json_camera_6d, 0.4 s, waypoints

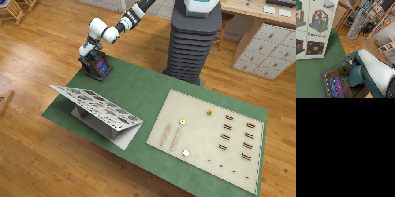R -337 -218 871, 2 46 89, -95 28 -12, 15, tips 7 26 125, 24 67 125, 7 45 74, -10 41 66, -21 40 60. Base. Camera 823, -4 -47 -88
{"arm": {"position": [-0.337, -0.218, 0.871], "rotation": [0.307, 0.842, -0.443, -0.952, 0.281, -0.123], "gripper": 0.015, "thumb": [0.007, 0.026, 0.125], "index": [0.024, 0.067, 0.125], "middle": [0.007, 0.045, 0.074], "ring": [-0.010, 0.041, 0.066], "little": [-0.021, 0.040, 0.060]}, "base": [0.000, 0.000, 0.000]}

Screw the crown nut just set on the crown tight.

{"arm": {"position": [-0.336, -0.218, 0.871], "rotation": [0.306, 0.842, -0.443, -0.952, 0.281, -0.123], "gripper": 0.000, "thumb": [0.008, 0.043, 0.124], "index": [0.025, 0.049, 0.122], "middle": [0.007, 0.045, 0.074], "ring": [-0.010, 0.041, 0.065], "little": [-0.021, 0.040, 0.060]}, "base": [0.000, 0.000, 0.000]}
